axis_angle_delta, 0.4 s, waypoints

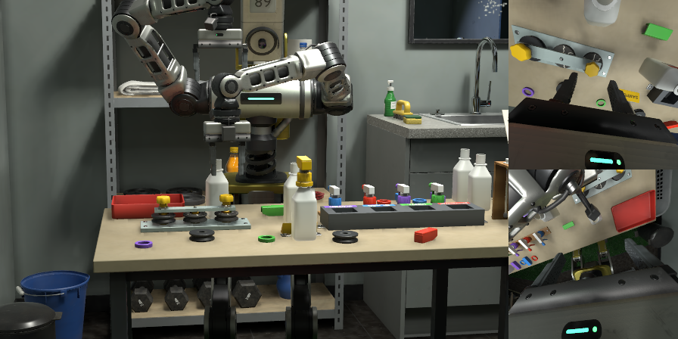R 326 -103 367, 0 0 -100, 0 -100 0, 110. L 455 -82 142, 0 0 -100, -17 99 0, 56. Base. Camera 2453 14 464, -99 -1 -16, -1 100 0

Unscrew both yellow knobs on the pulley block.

right position: 0.0 0.0 0.0
left position: 0.0 0.0 -1.0; rotation: -0.68 -0.46 -0.57 0.1
base: 0.0 0.0 0.0
